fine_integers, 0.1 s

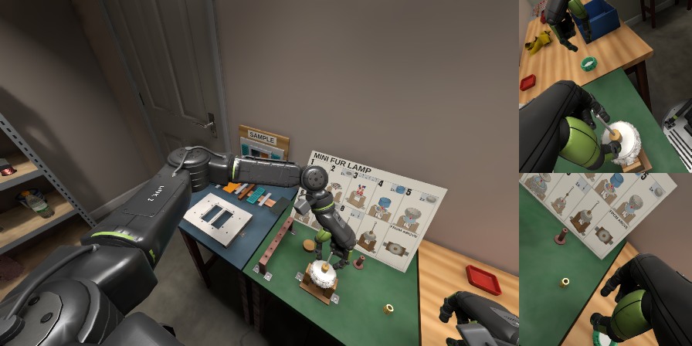R 360 -250 166, -1 1 -100, 100 7 -1, 14, tips 15 26 124, 15 67 126, 6 44 74, -10 40 66, -21 39 59. L 395 -11 161, -27 3 -96, 12 99 0, 17, tips 15 -25 124, 15 -68 125, 6 -44 75, -10 -40 66, -21 -39 59. Base. Camera 100 38 632, 71 37 -61, 46 -89 0
36012,-25010,16622,-21411,-22854,16,1442,1469,2583,12423,1532,6668,12561,612,4382,7444,-998,4026,6583,-2134,3905,5946,39461,-1078,16132,-1651,-28610,-227,1655,1486,-2457,12424,1500,-6838,12537,627,-4385,7457,-1003,-4004,6614,-2144,-3932,5923,0,0,0

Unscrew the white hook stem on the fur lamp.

36016,-25028,16630,-21423,-22863,26,1450,1469,2594,12424,1437,6750,12570,605,4373,7443,-1005,4029,6594,-2068,3910,5977,39495,-1073,15733,-1637,-28629,-223,1654,1477,-2524,12419,1453,-6874,12503,620,-4379,7460,-1011,-3974,6633,-2117,-3932,5923,0,1,0
